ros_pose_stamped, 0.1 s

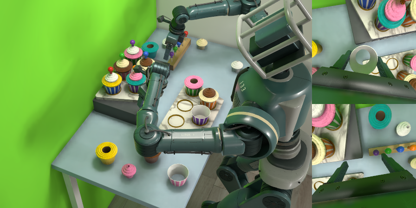R 543 -302 142, 23 -1 -97, 8 -100 3, 99. L 489 43 160, 31 -14 -94, -41 -91 0, 74. Base. Camera -69 1121 1381, 30 -63 -72, -91 -42 -2
right_pose: {position: {x: 0.5430, y: -0.3021, z: 0.1425}, orientation: {x: 0.993, y: 0.042, z: 0.114, w: 0.008}}
right_gripper: {position: 0.0994}
left_pose: {position: {x: 0.4890, y: 0.0431, z: 0.1602}, orientation: {x: 0.963, y: -0.208, z: 0.167, w: 0.034}}
left_gripper: {position: 0.0743}
base: {forward: 0.0000, left: 0.0000, turn_left: 0.000}

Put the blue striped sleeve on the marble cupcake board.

right_pose: {position: {x: 0.5900, y: -0.3262, z: 0.1380}, orientation: {x: 0.990, y: -0.002, z: 0.140, w: 0.010}}
left_pose: {position: {x: 0.4488, y: 0.0191, z: 0.1580}, orientation: {x: 0.957, y: -0.235, z: 0.165, w: 0.040}}
left_gripper: {position: 0.0730}
base: {forward: -0.0002, left: -0.0002, turn_left: 0.000}
